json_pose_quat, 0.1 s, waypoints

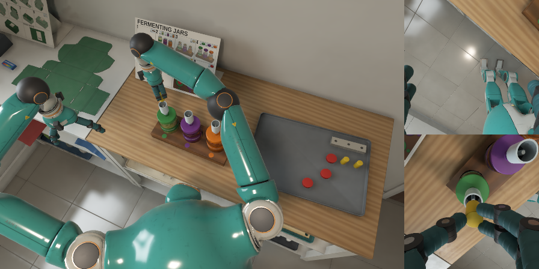R 545 -1 282, 0 -1 -100, -98 -20 1, 11, tips 0 -14 145, 12 13 146, -12 15 146. L 397 273 340, 0 0 -100, 0 -100 0, 126, tips 0 75 145, 12 -74 147, -12 -74 147. Base. Camera -80 -97 1088, 46 -3 -89, -19 -98 -7
{"right": {"position": [0.545, -0.001, 0.282], "rotation": [0.006, 0.774, -0.633, 0.002], "gripper": 0.011, "thumb": [0.000, -0.014, 0.145], "index": [0.012, 0.013, 0.146], "middle": [-0.012, 0.015, 0.146]}, "left": {"position": [0.397, 0.273, 0.340], "rotation": [0.001, -1.000, -0.001, 0.000], "gripper": 0.126, "thumb": [0.000, 0.075, 0.145], "index": [0.012, -0.074, 0.147], "middle": [-0.012, -0.074, 0.147]}, "base": [0.000, 0.000, 0.000]}

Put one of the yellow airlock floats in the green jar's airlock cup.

{"right": {"position": [0.546, -0.002, 0.272], "rotation": [0.004, 0.779, -0.627, 0.004], "gripper": 0.000, "thumb": [0.000, -0.003, 0.140], "index": [0.012, 0.005, 0.143], "middle": [-0.012, 0.005, 0.142]}, "left": {"position": [0.397, 0.272, 0.341], "rotation": [-0.001, -1.000, -0.001, 0.000]}, "base": [0.000, -0.001, 0.000]}
